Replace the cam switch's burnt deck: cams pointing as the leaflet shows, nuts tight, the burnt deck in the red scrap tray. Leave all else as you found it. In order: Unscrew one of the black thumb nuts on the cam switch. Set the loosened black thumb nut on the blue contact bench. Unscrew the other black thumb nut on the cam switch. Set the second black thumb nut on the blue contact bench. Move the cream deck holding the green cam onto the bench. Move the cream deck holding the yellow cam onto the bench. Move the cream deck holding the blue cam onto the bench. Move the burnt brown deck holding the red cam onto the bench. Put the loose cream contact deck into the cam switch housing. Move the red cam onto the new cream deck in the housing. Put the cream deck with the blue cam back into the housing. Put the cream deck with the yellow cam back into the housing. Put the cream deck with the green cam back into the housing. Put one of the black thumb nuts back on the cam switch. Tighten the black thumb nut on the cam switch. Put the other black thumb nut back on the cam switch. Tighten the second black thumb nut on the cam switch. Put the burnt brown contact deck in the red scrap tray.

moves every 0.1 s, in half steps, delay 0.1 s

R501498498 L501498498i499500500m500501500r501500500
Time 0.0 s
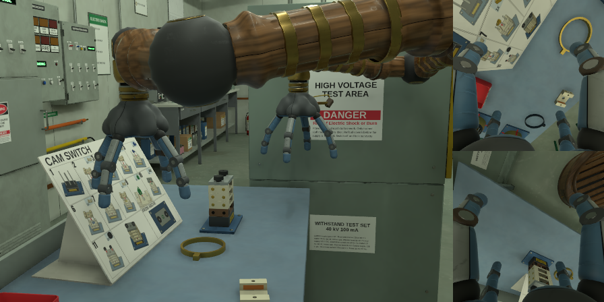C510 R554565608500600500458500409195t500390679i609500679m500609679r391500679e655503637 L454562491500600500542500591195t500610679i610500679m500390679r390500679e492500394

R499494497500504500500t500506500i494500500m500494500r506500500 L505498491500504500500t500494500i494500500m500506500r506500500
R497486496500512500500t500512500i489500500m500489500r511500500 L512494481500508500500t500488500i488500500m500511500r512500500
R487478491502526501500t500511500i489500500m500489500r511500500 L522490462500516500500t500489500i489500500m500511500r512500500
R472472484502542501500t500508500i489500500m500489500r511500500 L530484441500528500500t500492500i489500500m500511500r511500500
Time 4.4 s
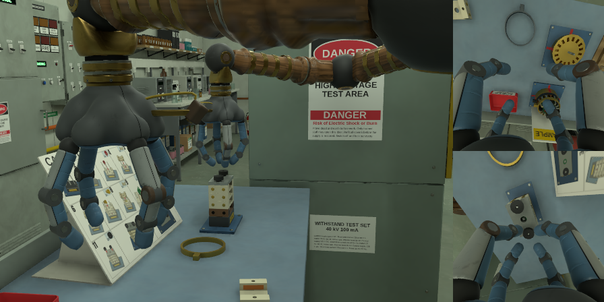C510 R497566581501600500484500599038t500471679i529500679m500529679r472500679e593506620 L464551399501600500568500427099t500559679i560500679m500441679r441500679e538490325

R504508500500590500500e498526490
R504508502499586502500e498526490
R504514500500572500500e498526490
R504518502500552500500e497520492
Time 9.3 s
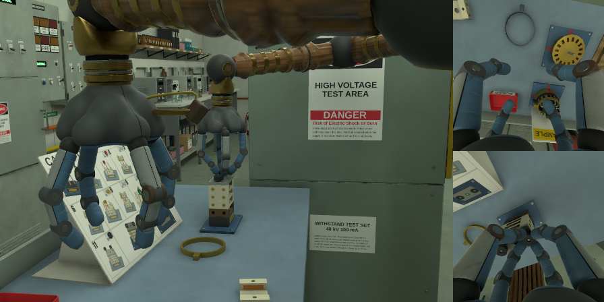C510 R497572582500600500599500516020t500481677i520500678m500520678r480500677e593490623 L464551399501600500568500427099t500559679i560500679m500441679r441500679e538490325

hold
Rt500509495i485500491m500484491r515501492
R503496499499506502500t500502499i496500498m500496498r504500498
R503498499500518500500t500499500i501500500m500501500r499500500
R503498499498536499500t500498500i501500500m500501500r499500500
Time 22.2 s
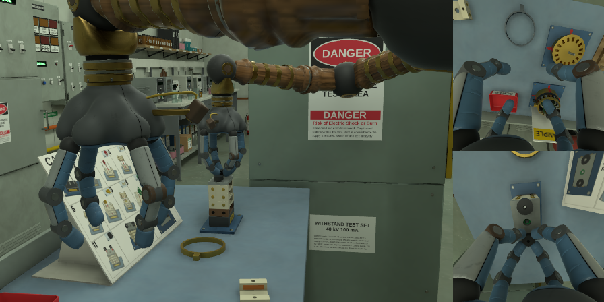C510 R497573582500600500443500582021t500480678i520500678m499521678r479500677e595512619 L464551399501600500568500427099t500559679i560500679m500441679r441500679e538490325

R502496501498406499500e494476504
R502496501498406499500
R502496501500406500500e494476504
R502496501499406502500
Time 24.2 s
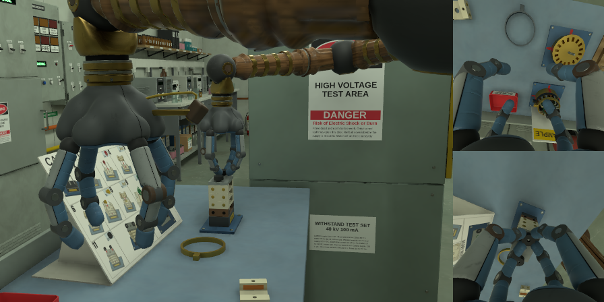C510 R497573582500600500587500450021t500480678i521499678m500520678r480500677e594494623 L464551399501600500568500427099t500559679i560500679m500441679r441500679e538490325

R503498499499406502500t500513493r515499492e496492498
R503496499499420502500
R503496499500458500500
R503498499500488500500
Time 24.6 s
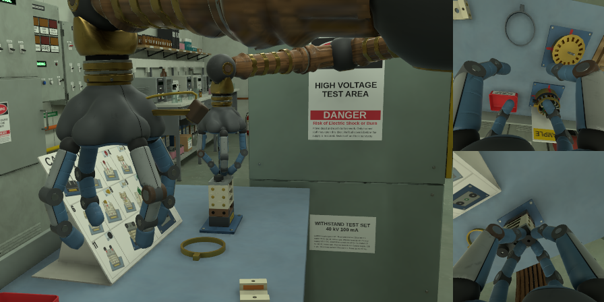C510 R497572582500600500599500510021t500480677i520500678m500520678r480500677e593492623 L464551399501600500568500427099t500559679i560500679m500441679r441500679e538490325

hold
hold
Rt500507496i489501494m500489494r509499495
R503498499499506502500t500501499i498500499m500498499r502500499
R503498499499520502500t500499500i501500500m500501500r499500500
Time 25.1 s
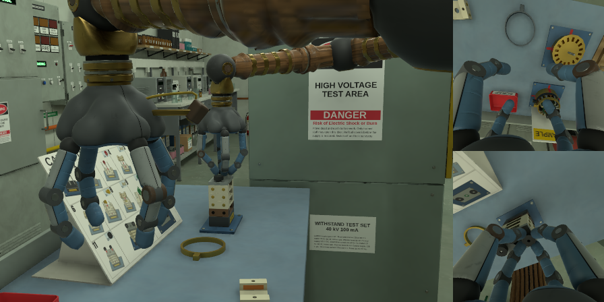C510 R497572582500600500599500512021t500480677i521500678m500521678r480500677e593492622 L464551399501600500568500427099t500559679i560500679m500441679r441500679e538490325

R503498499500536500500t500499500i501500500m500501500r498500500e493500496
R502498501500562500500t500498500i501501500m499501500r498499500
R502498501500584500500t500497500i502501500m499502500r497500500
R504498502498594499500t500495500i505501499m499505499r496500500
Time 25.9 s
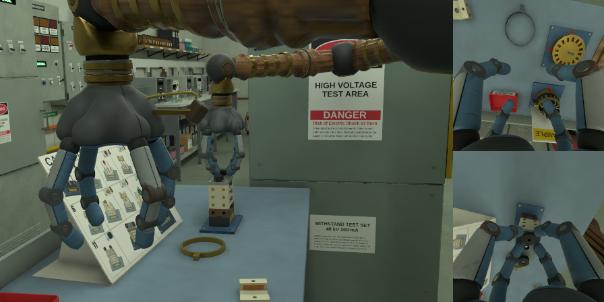C510 R497572582500600500565500424037t500472678i528500678m500529678r473500678e594497622 L464551399501600500568500427099t500559679i560500679m500441679r441500679e538490325

R502498501500596500500e496516494
R502500501500594500500
R502500501500594500500e492510494
R504500500500594500500
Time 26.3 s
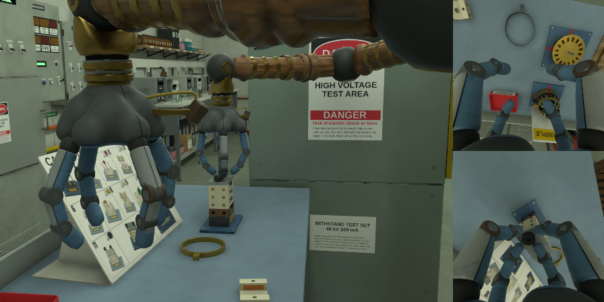C510 R497572582500600500497500400038t500471679i529500679m500529679r472500679e594501622 L464551399501600500568500427099t500559679i560500679m500441679r441500679e538490325

R504496500500594500500
R502498501500594500500
R502500501500594500500e493516492
R503500499500594500500
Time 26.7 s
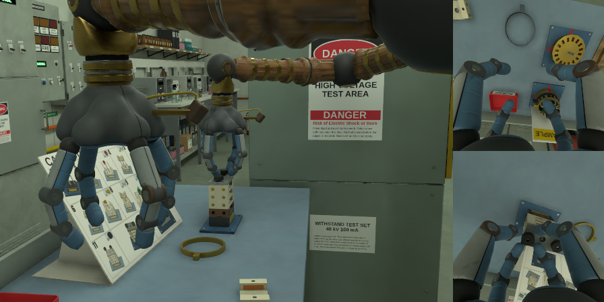C510 R497572582500600500432500427038t500471679i529500679m500529679r472500679e595505621 L464551399501600500568500427099t500559679i560500679m500441679r441500679e538490325

R504498502500594500500
R504498502500594500500e496518491
R504500502500594500500
R502500501500594500500e494518490
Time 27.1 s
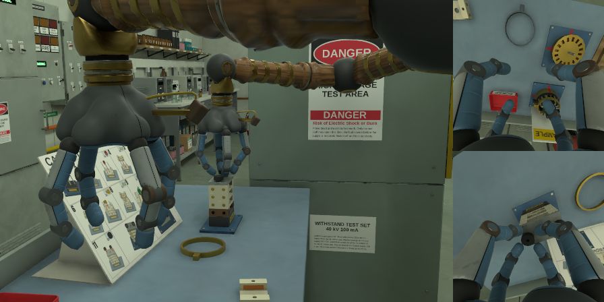C510 R497572582500600500401500490038t500471679i529500679m500529679r472500679e595509620 L464551399501600500568500427099t500559679i560500679m500441679r441500679e538490325

R503500499500596500500
R504498502500596500500
R504498502500594500500e497524489
R503498499500594500500
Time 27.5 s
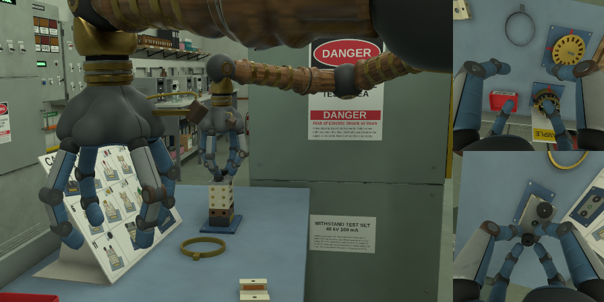C510 R497572582500600500419500559038t500471679i529500679m500529679r472500679e595514618 L464551399501600500568500427099t500559679i560500679m500441679r441500679e538490325

R502498501502596501500e495520488
R504500500500598500500
R503500499500598500500e496524487
R503500499500598500500
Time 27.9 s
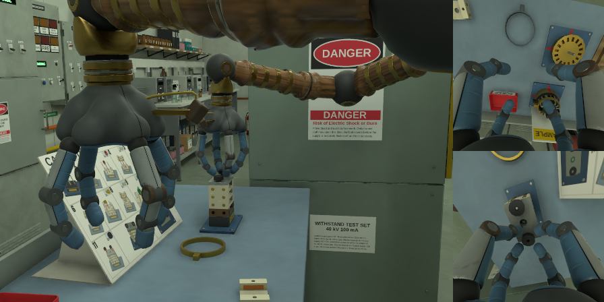C510 R497572582500600500479500598038t500471679i529500679m500529679r472500679e595519616 L464551399501600500568500427099t500559679i560500679m500441679r441500679e538490325

R502498501502598501500
R504498502502598501500e496528482
R504498502500580500500
R504500502500540500500
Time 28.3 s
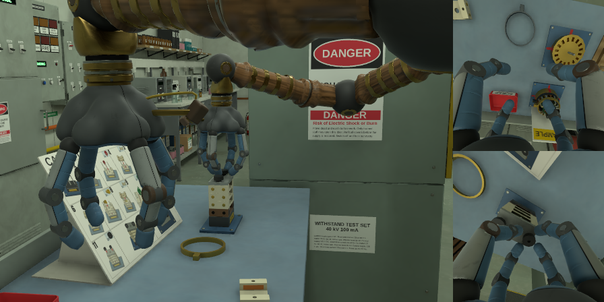C510 R497572582500600500551500586038t500471679i529500679m500529679r472500679e594525612 L464551399501600500568500427099t500559679i560500679m500441679r441500679e538490325

hold
R503498499500500500500
R503498499
hold
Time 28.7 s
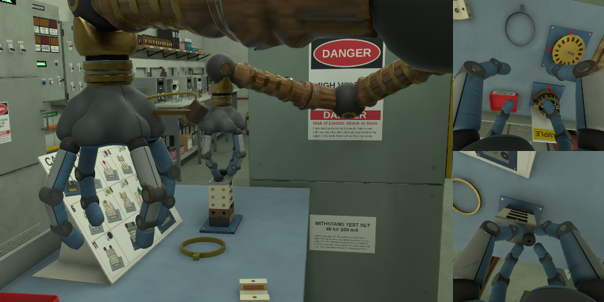C510 R497572582500600500566500575038t500471679i529500679m500529679r472500679e594527611 L464551399501600500568500427099t500559679i560500679m500441679r441500679e538490325

Rt500505500i495500500m500495500r505500500
hold
R504498502500496500500t500505500i495500500m500495500r505500500
R504498502500492500500t500505500i495500500m500495500r505500500
R502498501500486500500t500502500i498500500m500498500r502500500e496484507
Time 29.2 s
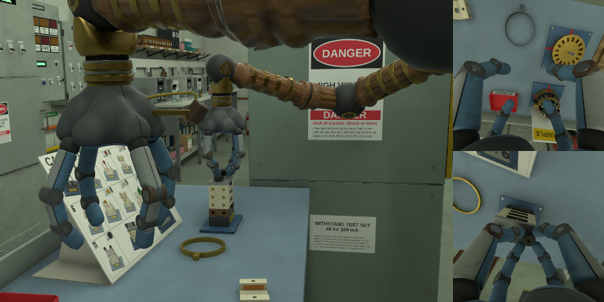C510 R497572582501600500564500576028t500477679i524500679m500524679r476500679e594527611 L464551399501600500568500427099t500559679i560500679m500441679r441500679e538490325

R502498501500476500500t500504498i494500497m500494497r506500497e498466517
R502498501499454502500t500508495i487500493m500486492r513500493e499458520
R504498502499426502500t500511494i483500491m501481490r517500491
R504498502500408500500t500512494i482500490m501480489r519500489e496468512
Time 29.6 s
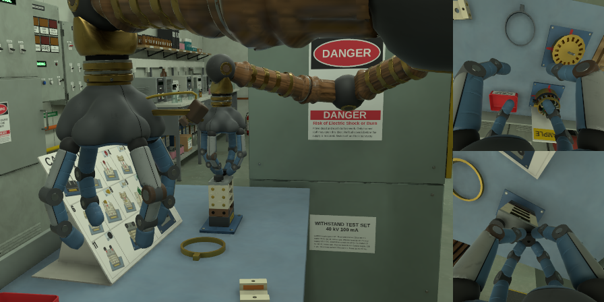C510 R497573582500600500541500591022t500480678i521500678m499522678r479500678e594521615 L464551399501600500568500427099t500559679i560500679m500441679r441500679e538490325

R502496501500404500500i482500490
R502496501500402500500e495470509
R502496501499402502500
R502496501497402501500e496476507
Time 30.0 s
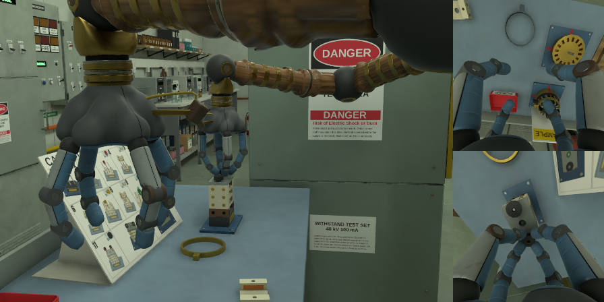C510 R497573582500600501469499595021t500481678i520500678m500521678r480500678e595515617 L464551399501600500568500427099t500559679i560500679m500441679r441500679e538490325

R502496501498402499500
R502496501500404500500e493472505
R500496500499406502500
R502496501499406502500
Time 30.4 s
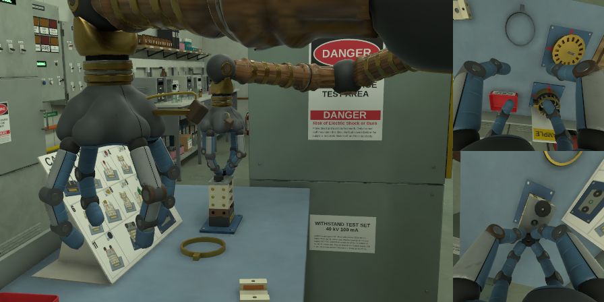C510 R497572582500600500413500550021t500480678i520499678m500521678r480499678e595510619 L464551399501600500568500427099t500559679i560500679m500441679r441500679e538490325

R502496501500406500500e495480502
R500498500500406500500
R501498498500406500500e493480501
R501496498499406502500t500513493i483502491m500483491
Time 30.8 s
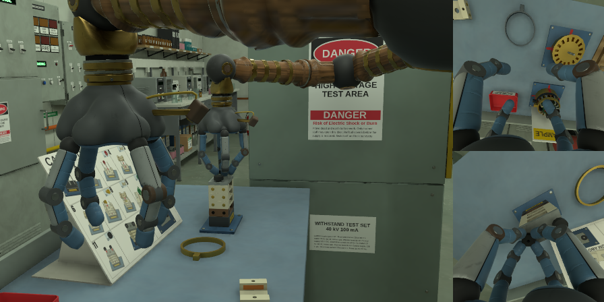C510 R497573582501600500402501480020t500480678i520499677m500520678r480499678e594506620 L464551399501600500568500427099t500559679i560500679m500441679r441500679e538490325

R501496498499406502500e495482502
R503498499500406500500
R501498498500406500500e494484499
R501498498500406500500
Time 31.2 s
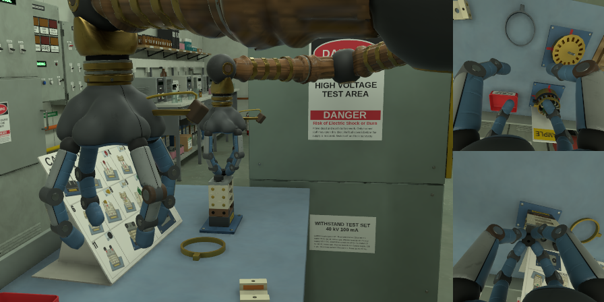C510 R497572582500600501439501421021t500480678i520500678m500520678r480499678e594501621 L464551399501600500568500427099t500559679i560500679m500441679r441500679e538490325

R501498498499406502500e497486501
R501498498497406501500
R501498498500406500500
R501498498500406500500e494486499
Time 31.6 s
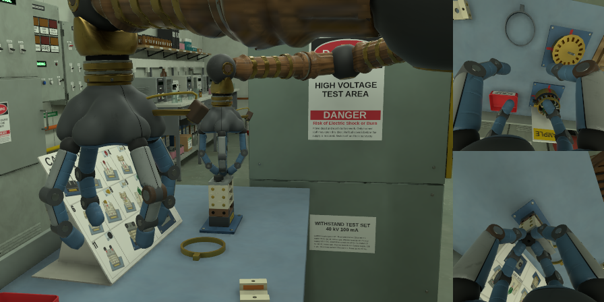C510 R497572582500600500506500400021t500480678i521500678m500520678r480500677e594498622 L464551399501600500568500427099t500559679i560500679m500441679r441500679e538490325

R503498499499406502500
R503498499499406502500
R503498499500406500500e495490497
R503498499500406500500
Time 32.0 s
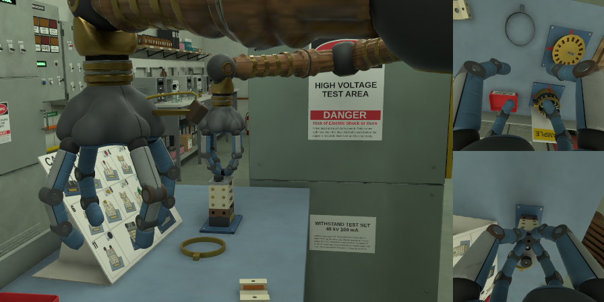C510 R497572582500600500570500429021t500481678i521500678m500521678r480500677e594496622 L464551399501600500568500427099t500559679i560500679m500441679r441500679e538490325

R503498499500406500500e490486497
R503498499500406500500t500512493i482501490m499482490r517500491
R503498499498408499500
R503498499497438501500
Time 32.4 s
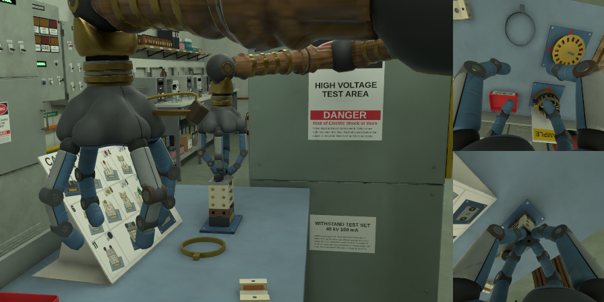C510 R497572582500600501600500492020t500481678i521500678m500521678r480500678e593493622 L464551399501600500568500427099t500559679i560500679m500441679r441500679e538490325

R503498499499476502500
hold
hold
Rt500507496i489501494m499489494r511500494
R503498499500506500500t500501499i498500499m500498499r502500499e493494496
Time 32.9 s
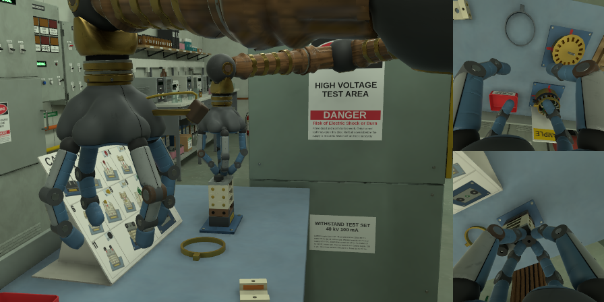C510 R497572582500600500599500512020t500481678i521500678m500521678r480500678e593493623 L464551399501600500568500427099t500559679i560500679m500441679r441500679e538490325

R503498499500518500500t500499500i501500500m500501500r499500500
R504498500500536500500t500499500i501500500m500501500r498500500
R504498502500562500500t500498500i501500500m499501500r498499500
R504498502500584500500t500498500i502501500m499502500r497500500
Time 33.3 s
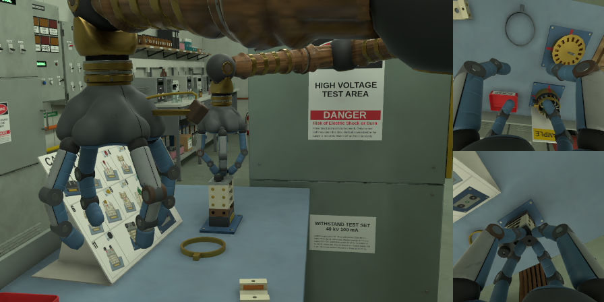C510 R497572582500600500600500498024t500479678i523499679m501523679r479501678e593492622 L464551399501600500568500427099t500559679i560500679m500441679r441500679e538490325

R504498502499592502500t500494500i505501499m499506499r494500500
R504498502499594502500i506501500m499506500r495500501
R504500500500596500500t500496501m500504500r496500501
R503500499500596500500t500498501i502500501
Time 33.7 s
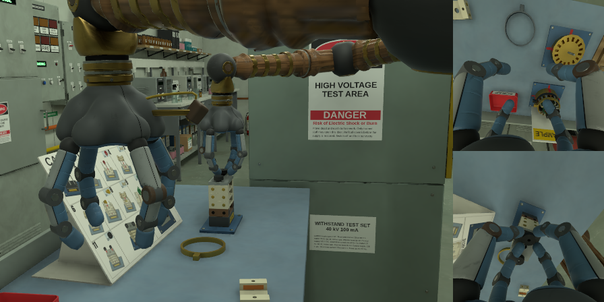C510 R497572582500600500577500436034t500474678i527500678m500528678r474500678e594497622 L464551399501600500568500427099t500559679i560500679m500441679r441500679e538490325

R501498498500594500500r498500500e495516493
R502498501500594500500t500499500
R502500501500594500500i499500500e494510495
R504500502500594500500
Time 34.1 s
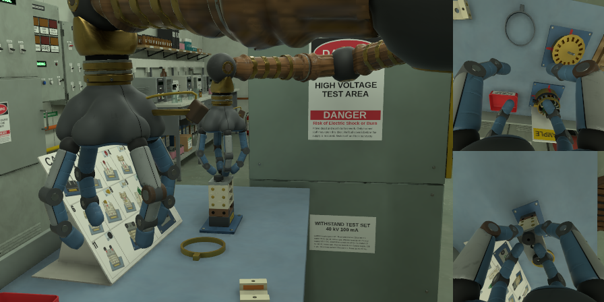C510 R497572582500600500515500401038t500472679i529500679m500529678r472500679e594501622 L464551399501600500568500427099t500559679i560500679m500441679r441500679e538490325

R504498502500594500500
R504498502500594500500
R502500501500594500500e493514492
R503500499500594500500
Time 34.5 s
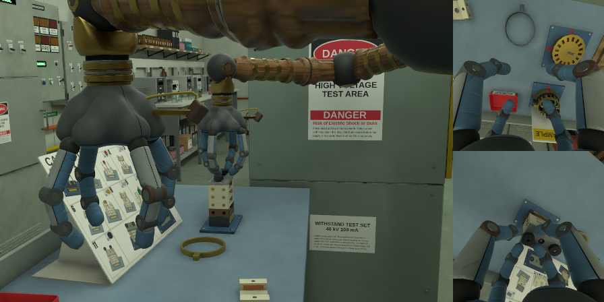C510 R497572582500600500446500416038t500471679i529500679m500529678r471500679e595505621 L464551399501600500568500427099t500559679i560500679m500441679r441500679e538490325

R504498500500594500500
R504498502500594500500e496520491
R502498501500596500500
R502500501500596500500e496520491
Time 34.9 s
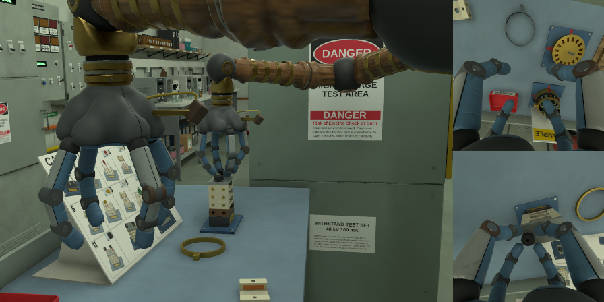C510 R497572582500600500404500472038t500471679i529500679m500529678r471500679e595508620 L464551399501600500568500427099t500559679i560500679m500441679r441500679e538490325

R504500502500594500500
R504498502500594500500e497522489
R503500499499594502500
R503500499499594502500e497522489
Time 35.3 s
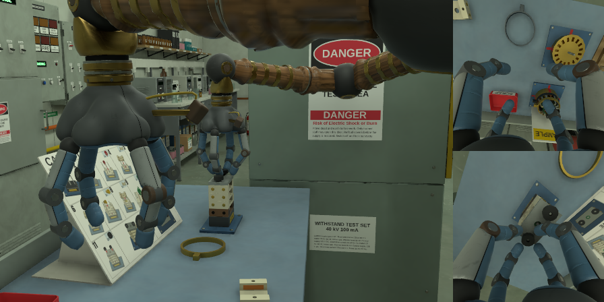C510 R497572582501600500410500543038t500471679i529500679m500529678r471500679e595513618 L464551399501600500568500427099t500559679i560500679m500441679r441500679e538490325

R504500502500594500500
R504496502500596500500
R503500499500598500500e492526485
R503500499500598500500
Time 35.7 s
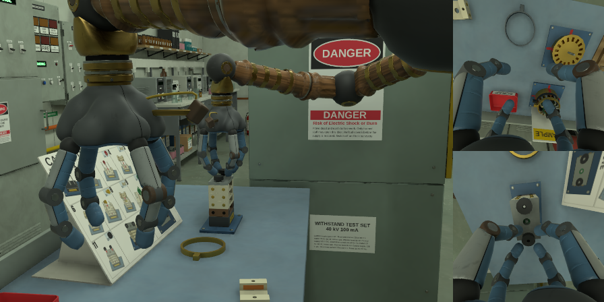C510 R497572582500600500461500592038t500471679i529500679m500529678r471500679e595519616 L464551399501600500568500427099t500559679i560500679m500441679r441500679e538490325

R502498501500598500500e493526483
R504498502500598500500
R504498502502600501500e492528480
R504500500503580499500
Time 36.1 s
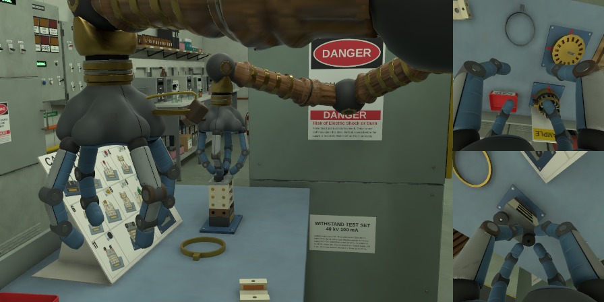C510 R497572582500600499534501594038t500471679i529500679m500529678r471500679e594525613 L464551399501600500568500427099t500559679i560500679m500441679r441500679e538490325

R502500501500540500500
R502500501500510500500
hold
hold
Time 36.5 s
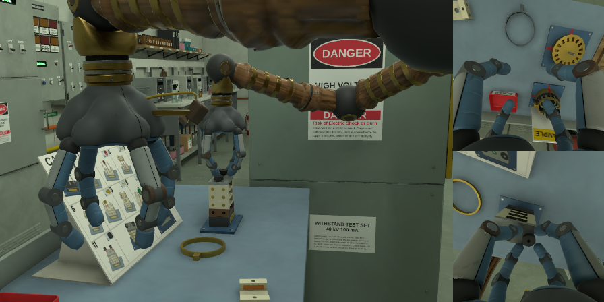C510 R497572582500600500567500575038t500471679i529500679m500529678r471500679e594529611 L464551399501600500568500427099t500559679i560500679m500441679r441500679e538490325

Rt500505500i495500500m500496500r504500500
R503498499500498500500m500491500
R503498499500494500500t500505500i494500500m500496500r504500500e497486505
R502498501500490500500t500505500i494500500m500495500r505500500e498476513
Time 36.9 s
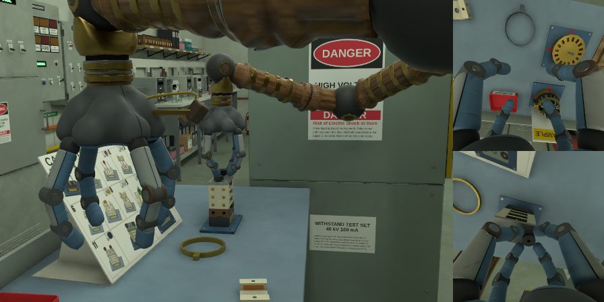C510 R497572582500600500566500575031t500475679i525500679m500526679r474500679e594529610 L464551399501600500568500427099t500559679i560500679m500441679r441500679e538490325

R504498502499480502500m500499500e500468518
R504498502499464502500t500501500i499500499r502500500
R504498502500438500500t500503498i493500496m501494497r505500497e497474510
R502500501500414500500t500508495i486500492m501487493r511500493
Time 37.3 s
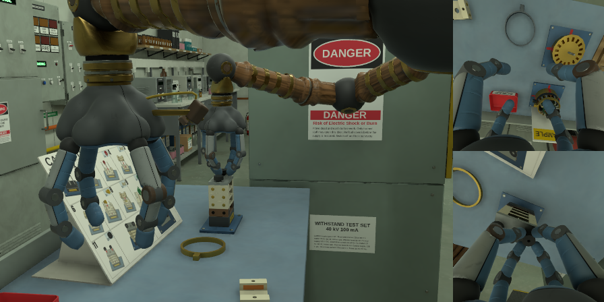C510 R497572582500600500552500585025t500479679i522500680m499523679r477500679e595523614 L464551399501600500568500427099t500559679i560500679m500441679r441500679e538490325

R503498499498404499500t500513493i480499489m501481489r518500490e496468512
R502496501498402499500t500512493m501481489r517500490
R504496502500400500500
R504496502499400502500i482500490m501482490e497472510
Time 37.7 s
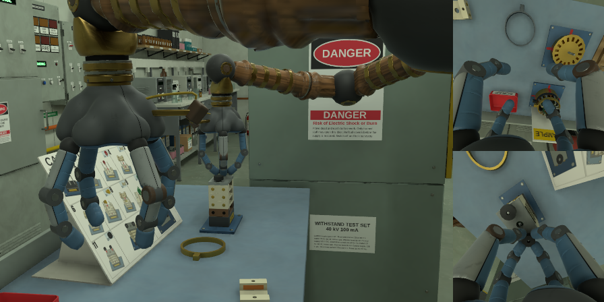C510 R497572582501600500486500599021t500481678i519500678m499521678r479500677e594517617 L464551399501600500568500427099t500559679i560500679m500441679r441500679e538490325

R502496501497402501500
R502496501500406500500
R502496501500406500500e494476504
R502496501500406500500
